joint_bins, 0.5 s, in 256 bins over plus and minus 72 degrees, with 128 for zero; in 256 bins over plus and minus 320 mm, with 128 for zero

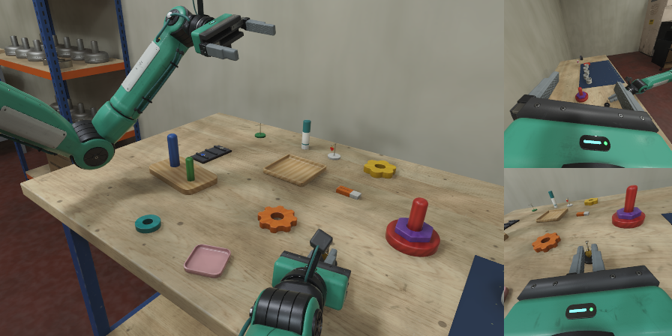R joints 22 40 -42 101 -147 15 10, 670 -158 46, 79 57 -23, 58 -81 1, 14. L joints 43 19 -6 99 -92 71 -53, 676 131 379, 36 -93 -7, -89 -32 -31, 110. Torso joints 689. Base. Camera 310 -539 474, 43 78 -45, 88 -48 0

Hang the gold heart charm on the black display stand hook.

128 128 128 128 128 128 128 84 128 128 128 128 128 128 128 255 128 128 128 128
